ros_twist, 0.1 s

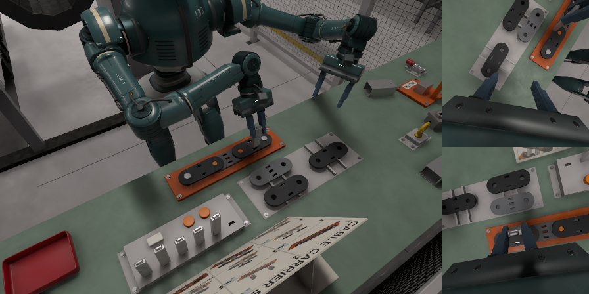R 432 78 137, 40 0 -91, 0 -100 0, 25. L 467 315 188, 13 -36 -92, -94 -34 1, 70. Base. Camera 861 -312 746, -55 33 -77, 52 85 -1

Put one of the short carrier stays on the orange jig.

right_twist: {linear: {x: -0.137, y: 0.038, z: -0.047}, angular: {x: 0.00, y: 0.00, z: 0.00}}
right_gripper: {position: 0.014}
left_twist: {linear: {x: 0.000, y: 0.000, z: 0.000}, angular: {x: 0.00, y: 0.00, z: 0.00}}
left_gripper: {position: 0.070}
cmd_vel: {linear: {x: 0.000, y: 0.000}, angular: {z: 0.00}}
